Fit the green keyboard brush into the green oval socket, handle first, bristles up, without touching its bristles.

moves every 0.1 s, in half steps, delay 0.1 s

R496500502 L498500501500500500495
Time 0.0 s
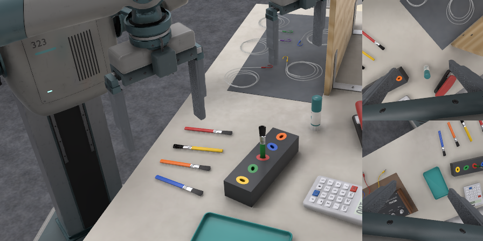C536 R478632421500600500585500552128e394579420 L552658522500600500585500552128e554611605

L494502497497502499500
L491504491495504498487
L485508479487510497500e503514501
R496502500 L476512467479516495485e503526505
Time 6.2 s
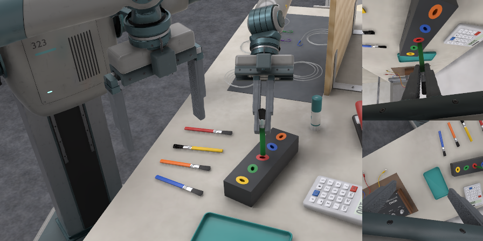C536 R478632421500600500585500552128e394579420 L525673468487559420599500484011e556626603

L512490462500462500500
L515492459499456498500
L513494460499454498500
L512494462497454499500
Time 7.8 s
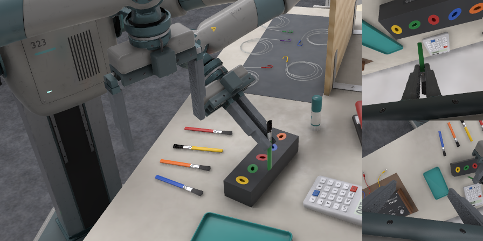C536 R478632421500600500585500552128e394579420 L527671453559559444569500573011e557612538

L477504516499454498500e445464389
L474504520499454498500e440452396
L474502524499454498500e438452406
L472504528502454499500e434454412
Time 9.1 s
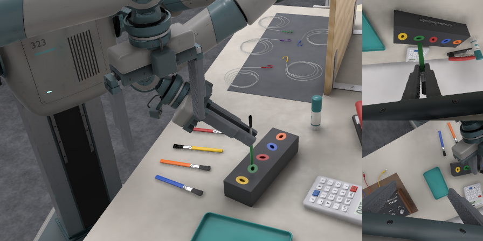C536 R478632421500600500585500552128e394579420 L519672461579558481523500597011e536599505

L500506500
L501510502499498498500e493492495
L501512502e487484493
L498514501e484480490
L498514501e486480494
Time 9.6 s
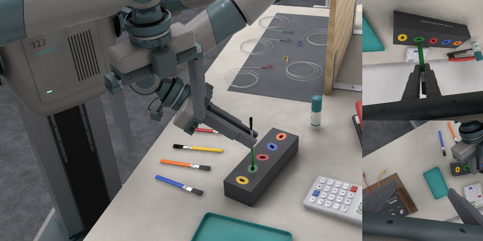C536 R478632421500600500585500552128e394579420 L519674461580558482522500598011e534597503

L498516501e486482494
L499514503e483482493
L498516501e485484492
L499516503
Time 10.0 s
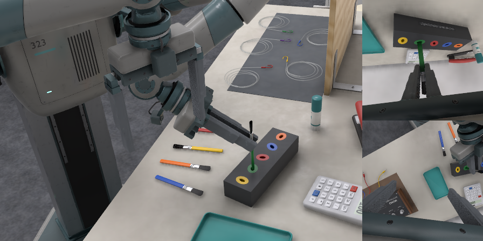C536 R478632421500600500585500552128e394579420 L519676461580558482522500598011e533595502

L498516501
L498516501
L498516501
L498514501
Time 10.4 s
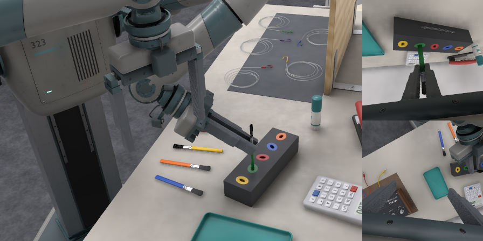C536 R478632421500600500585500552128e394579420 L519678461580558482522500598011e532595501

L498514501
L498516501
L499516503
L499516503
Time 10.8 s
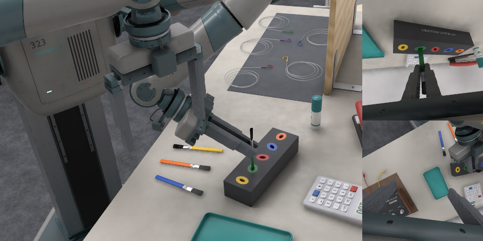C536 R478632421500600500585500552128e394579420 L520681461580558482522500598011e532597500

L498514501
L498516501499500498500
L498516501
L496516502
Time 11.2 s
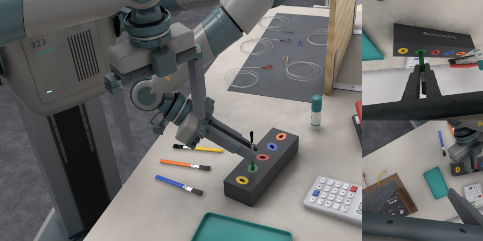C536 R478632421500600500585500552128e394579420 L520683461580558482522500598011e532599499

L498516501
L498516501
L499514503
L498510501
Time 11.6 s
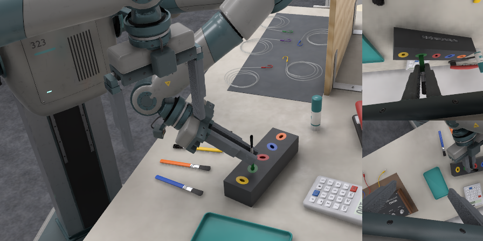C536 R478632421500600500585500552128e394579420 L519686461580557482522500598011e531601498

hold
L498506501
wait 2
L498502501500500500500
hold
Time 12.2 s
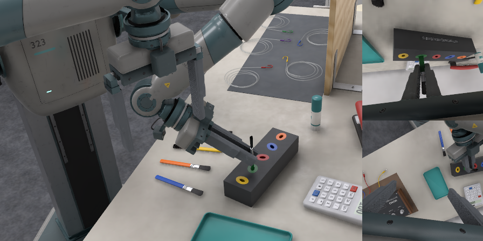C536 R478632421500600500585500552128e394579420 L519686461580557482522500598011e531602497

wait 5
L498500501
hold
hold
hold
hold
L498502501500500500525
hold
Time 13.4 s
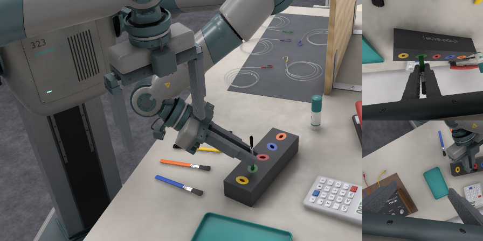C536 R478632421500600500585500552128e394579420 L519686461580557482522500598016e531601497

hold
hold
hold
L495498503
